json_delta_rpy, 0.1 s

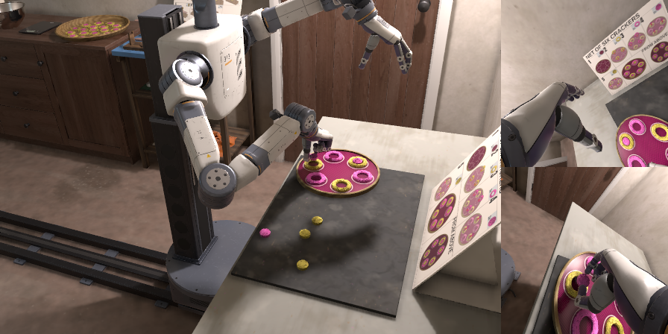R 413 -51 46, 0 0 -100, 26 96 0, 14, tips 17 26 106, 17 66 108, 6 44 68, -10 41 60, -22 40 55. L 599 -15 356, 0 0 -100, -100 0 0, 96, tips 15 12 123, 21 -106 124, 4 -106 125, -13 -107 122, -28 -104 102. Base. Camera 781 -1353 894, -35 76 -54, 92 38 -6

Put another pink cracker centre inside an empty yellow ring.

{"right": {"position": {"x": -0.5, "y": 0.0, "z": -4.8}, "grip": 0.12}}
